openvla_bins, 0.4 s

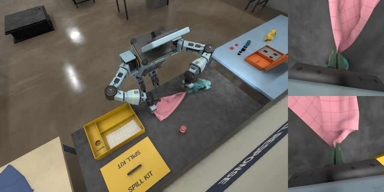R 75 148 1217, 15 66 73, 49 59 -64, 2. L 440 -50 1319, 16 66 73, -49 -59 64, 3. Base. Camera 1973, -6 -53 -85

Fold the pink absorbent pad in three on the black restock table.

100 94 163 145 118 133 8 101 94 164 147 118 133 9 128 128 128
